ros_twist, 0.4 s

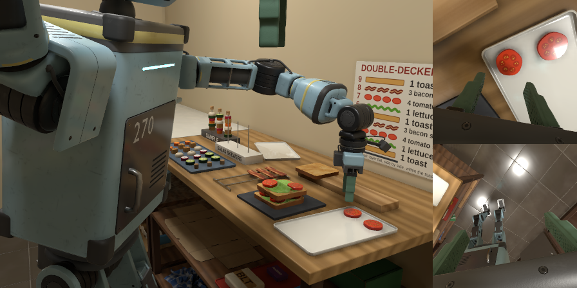R 360 -240 467, 0 0 -100, 0 -100 0, 110. L 528 283 68, -1 0 -100, 1 -100 0, 57. Base. Camera 403 -729 457, -23 94 -25, 97 23 0

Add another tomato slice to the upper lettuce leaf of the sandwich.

right_twist: {linear: {x: 0.000, y: 0.000, z: 0.000}, angular: {x: 0.00, y: 0.00, z: 0.00}}
right_gripper: {position: 0.110}
left_twist: {linear: {x: 0.033, y: -0.010, z: -0.035}, angular: {x: 0.00, y: 0.01, z: -0.30}}
left_gripper: {position: 0.057}
cmd_vel: {linear: {x: 0.000, y: 0.000}, angular: {z: 0.000}}
